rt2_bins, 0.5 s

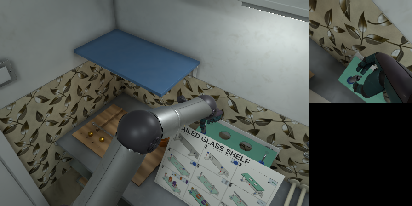R 716 -46 1067, 0 0 -100, 99 10 0, 28, tips 15 25 124, 24 68 125, 6 68 125, -10 40 66, -22 39 59. Base. Camera 24 -288 1834, 59 44 -68, 60 -80 0

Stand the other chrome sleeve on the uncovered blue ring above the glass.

0 78 131 192 128 127 84 179 128 128 128 128 128 128 128 128 128 128 128 128 128 128 128 128 128 128
